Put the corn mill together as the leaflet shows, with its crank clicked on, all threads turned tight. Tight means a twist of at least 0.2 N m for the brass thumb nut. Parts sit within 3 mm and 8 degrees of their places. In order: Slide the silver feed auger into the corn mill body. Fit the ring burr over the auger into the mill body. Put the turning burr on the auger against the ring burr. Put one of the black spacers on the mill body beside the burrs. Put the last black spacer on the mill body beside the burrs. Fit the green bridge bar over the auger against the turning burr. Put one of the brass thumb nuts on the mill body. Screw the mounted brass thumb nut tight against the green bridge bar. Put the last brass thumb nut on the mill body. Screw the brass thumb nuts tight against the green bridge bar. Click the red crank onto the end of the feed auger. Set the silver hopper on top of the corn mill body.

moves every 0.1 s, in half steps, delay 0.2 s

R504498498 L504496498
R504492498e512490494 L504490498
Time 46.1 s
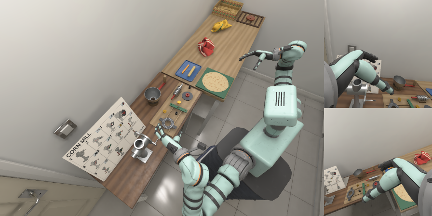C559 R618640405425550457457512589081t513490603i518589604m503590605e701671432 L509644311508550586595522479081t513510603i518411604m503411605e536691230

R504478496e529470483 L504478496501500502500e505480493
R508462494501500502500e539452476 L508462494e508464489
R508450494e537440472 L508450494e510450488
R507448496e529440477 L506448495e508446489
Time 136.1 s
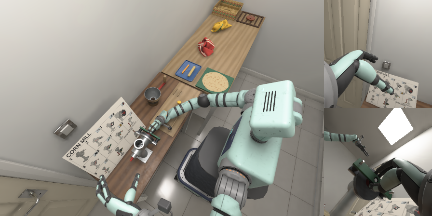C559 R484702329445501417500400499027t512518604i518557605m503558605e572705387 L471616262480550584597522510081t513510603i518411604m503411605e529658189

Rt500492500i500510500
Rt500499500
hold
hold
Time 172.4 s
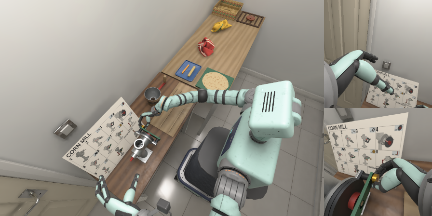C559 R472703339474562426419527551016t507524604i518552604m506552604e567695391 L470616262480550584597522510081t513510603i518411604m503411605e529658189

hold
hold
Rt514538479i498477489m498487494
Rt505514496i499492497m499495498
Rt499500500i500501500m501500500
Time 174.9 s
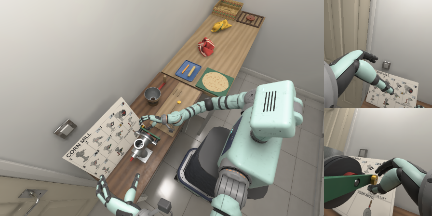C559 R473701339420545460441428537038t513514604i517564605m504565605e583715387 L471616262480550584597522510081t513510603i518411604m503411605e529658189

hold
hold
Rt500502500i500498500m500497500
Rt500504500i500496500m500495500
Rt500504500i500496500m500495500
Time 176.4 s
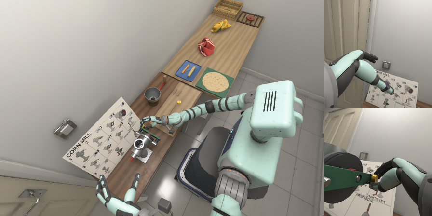C559 R473702339418541462446423534020t513521604i517555605m504554605e585718384 L471616262480550584597522510081t513510603i518411604m503411605e529658189

Rt508545471i501469483m500482491
hold
Rt507545471
Ri499468482m504490495
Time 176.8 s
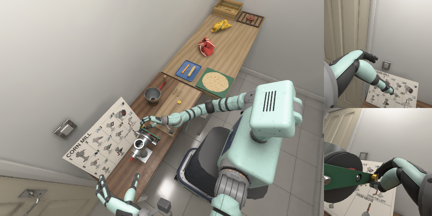C559 R473702339417541461446424534017t513523604i518555605m501552605e585719383 L471616262480550584597522510081t513510603i518411604m503411605e529658189

hold
R502494499498500496500
R502490499489498483500
R499488498479498466500e470458539
R499488498474498459500e465452537
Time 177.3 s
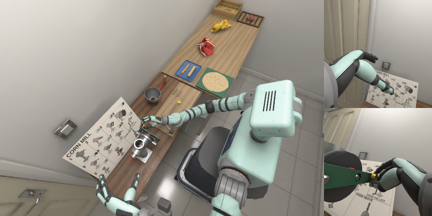C559 R473702340418542462445424535015t514523604i518555605m502548603e585719383 L471616262480550584597522510081t513510603i518411604m503411605e529658189

R499490498473498458500
R497492499472498456500t508546470i498470484m502489496
R498492501472498456500
R498494501471496454500
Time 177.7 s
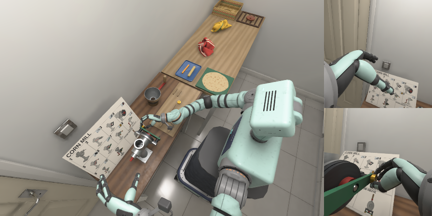C559 R473702340431555453428449547016t510522604i519553604m503549603e579711390 L471616262480550584597522510081t513510603i518411604m503411605e529658189

R495496498475496457500t511547469i497472485m501487494e468456511
R496498495484498472500t513545471m500484492
R501500493t514543471i497471484m500481491
hold
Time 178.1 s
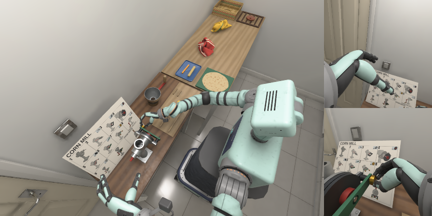C559 R473701341450563441417484553010t505528602i519550604m504551604e573703392 L471616262480550584597522510081t513510603i518411604m503411605e529658189

hold
Rt514543472m503484492
Rt512534483i498480491m502491496
Rt509510497i499499499m501504500
Rt508488502i500513501m502515501
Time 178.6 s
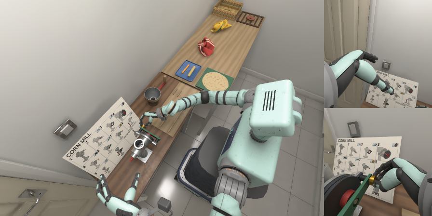C559 R473701341453564439416489554008t504528603i519550604m501548604e572702392 L471616262480550584597522510081t513510603i518411604m503411605e529658189

Rt508484502i500514501m501517501
R499498494500498500500t509481502i499513500m501517501
Rt511481501i499506500m501506500
Rt509489500i500501500
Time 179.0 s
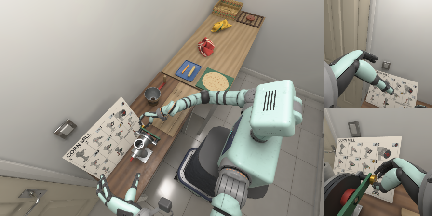C559 R473701341453564439416489553026t506523603i518562605m503562605e572702392 L471616262480550584597522510081t513510603i518411604m503411605e529658189

R503498501501500502500t501499500m500498500
R504498500506500513500t501502501
R506498499515500526500t500503501i500499500
R506500499524502540500t500503501
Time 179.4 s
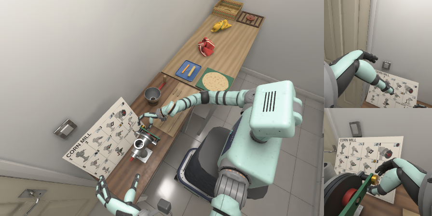C559 R473701340453564439416488553043t514510604i518565605m503565605e572702392 L471616262480550584597522510081t513510603i518411604m503411605e529658189

R507500496532502551500t499503500e532540489
R507500496536500556500
R508500498534500557500
R508502498527500547500
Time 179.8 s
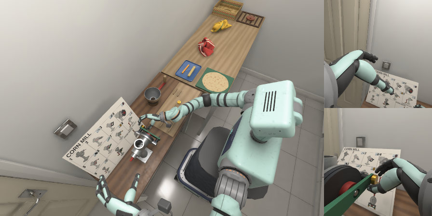C559 R473701340433557452426452547038t513514605i518565605m503565605e577708391 L471616262480550584597522510081t513510603i518411604m503411605e529658189

R506502499521500534500
R504500498511500519500t500499500
hold
hold
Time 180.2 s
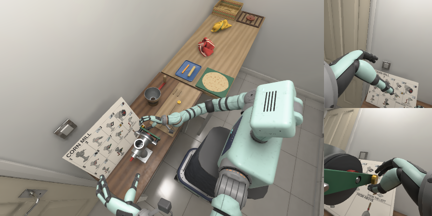C559 R473702339418542461445424535037t513515605i518565605m503565605e584718385 L471616262480550584597522510081t513510603i518411604m503411605e529658189

R504498503500500500500
Rt500503500i500497500m500498500
Rt500505500i500495500m500495500
Ri500495500
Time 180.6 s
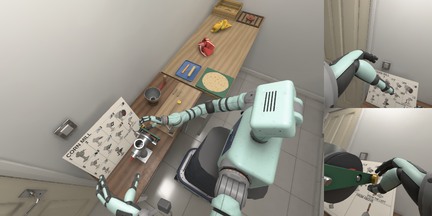C559 R473702339417541462446423534038t513514605i518565605m503565605e585719383 L471616262480550584597522510081t513510603i518411604m503411605e529658189

Rt500505500i500495500m500495500
Rt500504500i500495500m500495500
R503496501t500504500i500495500m500495500
Rt500504500i500495500m500495500
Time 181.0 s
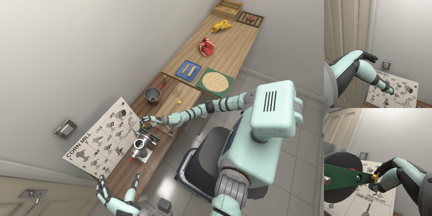C559 R473702339417541462446423534027t513519605i518559605m503559605e585719383 L471616262480550584597522510081t513510603i518411604m503411605e529658189

Rt500499500i499500500m500495500
Ri500501500m500495500
Rt500511497i500493498m500498499
Rt503531488i499480493m501492496
Rt504538482i499475489m501488494
Rt504536483
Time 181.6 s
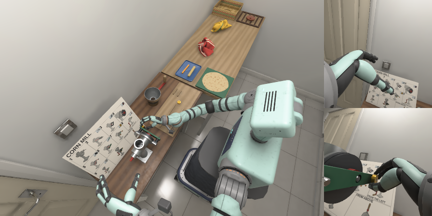C559 R473702339417541462446423534022t513520605i518556605m503554606e585718383 L471616262480550584597522510081t513510603i518411604m503411605e529658189

Rt505536483i500475489m500488494
Rt505537482m500487494
Rt505538481i499474488
Rt505539480
Rt506540479i499473487
R504494500498500496500t506542476i498472485m501486493
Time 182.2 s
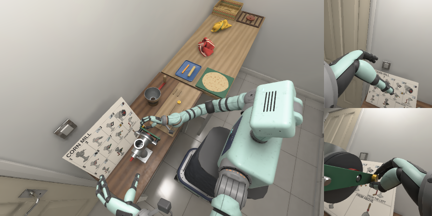C559 R473702339417541462446423534018t512522604i518554605m503553605e585719383 L471616262480550584597522510081t513510603i518411604m503411605e529658189

R503492501489500483500t507545472i497469483m501485492
R502492504478500468500t508546471m501484492e473462535
R500492504474500459500t509546470e468456535
R500494504474500455500e468458527
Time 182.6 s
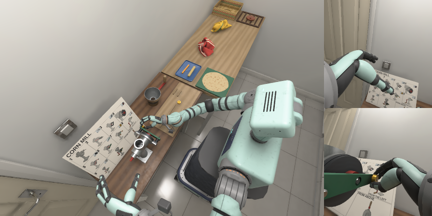C559 R473702339421546459439431539018t510522604i518554605m504553605e584717385 L471616262480550584597522510081t513510603i518411604m503411605e529658189

R499494503474498455500
R502494504474498455500t513547469
R501494502474498455500
R501496502475500459500i498472485
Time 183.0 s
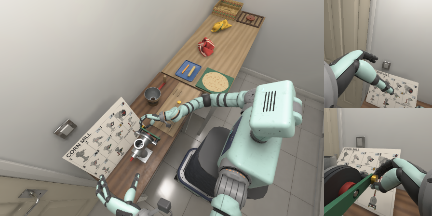C559 R473701340438559448422462550018t507521604i519552604m505552604e577709391 L471616262480550584597522510081t513510603i518411604m503411605e529658189

R501498502484500472500
Rt516547469
hold
Rt517548468i498474486m499483491
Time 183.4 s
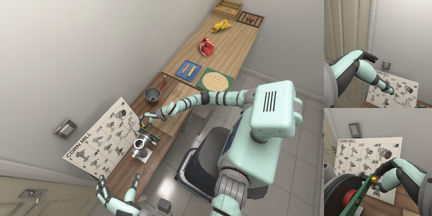C559 R473701340452563439416489554018t506522604i519551603m505553605e573703391 L471616262480550584597522510081t513510603i518411604m503411605e529658189

hold
R503502501494498487500e491484504
R501502502482498471500t517548467
R499502503475500459500
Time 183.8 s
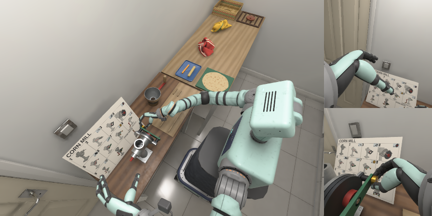C559 R473701340453564439416490554018t507522604i519551604m505554605e572702392 L471616262480550584597522510081t513510603i518411604m503411605e529658189

R497506504474500455500t510544470i498473486m499480490
R496510502480500463500t500536476i498471483
Rt495514491i498472484m498482492
R515500495498500496500t494511494i499476486m496487495
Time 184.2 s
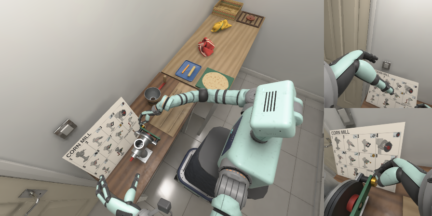C559 R471701340471563427418523552000t525553590i517546602m507550603e567695392 L470616262480550584597522510081t513510603i518411604m503411605e529658189

Rt494512493i499477487m498488495
Rt494514490i499475485m501486494
R517500494t494513491i499475485
R521500501i499474485
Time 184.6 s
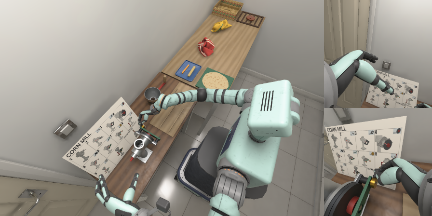C559 R471701341474562426419527552000t525553592i517545603m504548603e566694391 L470616262480550584597522510081t513510603i518411604m503411605e529658189

Rt493508494i498477487m496486493
R519500498t492503499i498482490m496489495
Rt491497503i499486493m498492497
Rt490491506i498491495m502497499
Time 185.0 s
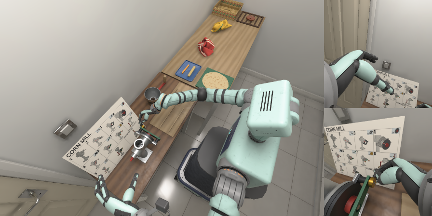C559 R472701342474562426419527552000t526553593i517546604m503547604e567694392 L470616262480550584597522510081t513510603i518411604m503411605e529658189

Rt488485508i496495497m500505503
Rt486479509i495500499m500507503
R503498501500500500500t490479508
R505500502t491482507m500505502
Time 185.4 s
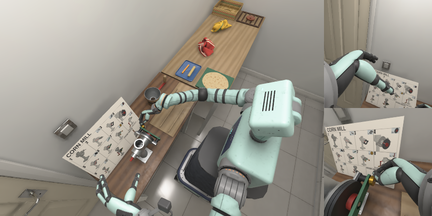C559 R473701341474562426419527552000t523547597i517551605m504542603e567694392 L471616262480550584597522510081t513510603i518411604m503411605e529658189

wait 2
Rm500501501
Rt492485506i500499500m500502501
Rt491479507i500505501m500508502
Rt490473507i501513501m500515501
R507500496t490470507i501515501m500515501
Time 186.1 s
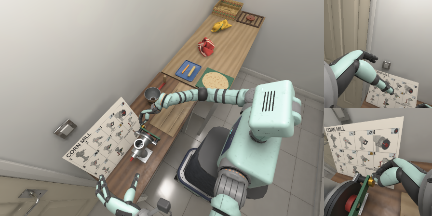C559 R472701342474562426419528552000t523543598i517550604m504547604e567694392 L471616262480550584597522510081t513510603i518411604m503411605e529658189

Rt488466506m500512500
Rt486463505
Rt484459503
Rt481457502m500501500
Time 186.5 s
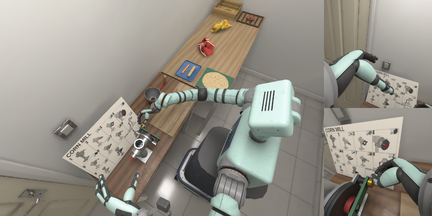C559 R472701343474562426419528552011t523539600i517563605m504562605e567693392 L470616262480550584597522510081t513510603i518411604m503411605e529658189

Rt479454500
Rt477455499
Rt479467497
Rt502507501
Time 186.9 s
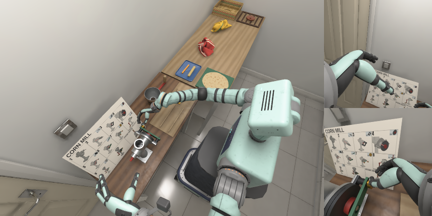C559 R472700343474562426419528552029t521523603i518565605m504565605e567693393 L471616262480550584597522510081t513510603i518411604m503411605e529658189

Rt510520504
Rt510520503
Rt506512501
hold
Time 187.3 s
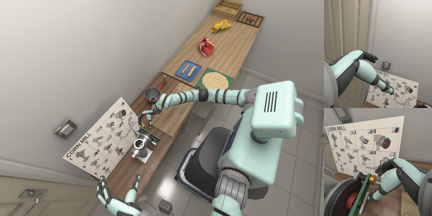C559 R473701341474562426419527552050t507502604i518565605m504565605e567694392 L471616261480550584597522510081t513510603i518411604m503411605e529658189

hold
R506496499
hold
hold
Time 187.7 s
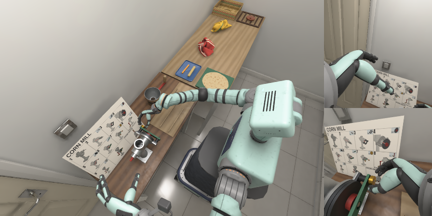C559 R473701342474562426419527552039t512513605i518565605m504565605e567694392 L471616262480550584597522510081t513510603i518411604m503411605e529658189

hold
R504496500501500502500
R505496497509500514500
R507498496518500529500
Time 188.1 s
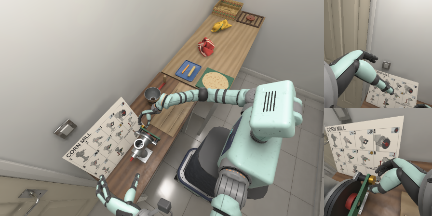C559 R473701342474562426419527552039t512514605i518565605m504565605e567694392 L471616262480550584597522510081t513510603i518411604m503411605e529658189

R511500495529500546500
R512500492535500559500
R510500493538500564500i500499500
R509502491540500565500
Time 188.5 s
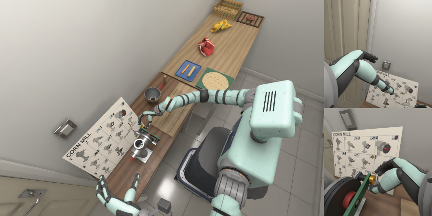C559 R473701341461565435416503554039t512514605i518565605m504565605e571699393 L471616262480550584597522510081t513510603i518411604m503411605e529658189

R509504491540500565500
R509504491540498563500e542552473
R510504493532498551500e534544470
R508504494523498538500e525538465
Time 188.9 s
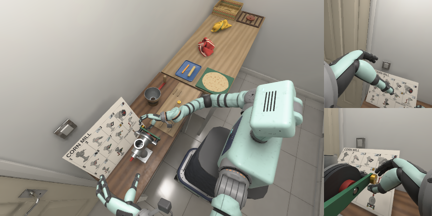C559 R474702340431555453428449546038t513514605i518564605m504565605e580712389 L471616262480550584597522510081t513510603i518411604m503411605e529658189

R504502498512500521500e515522475
R503498501
hold
hold
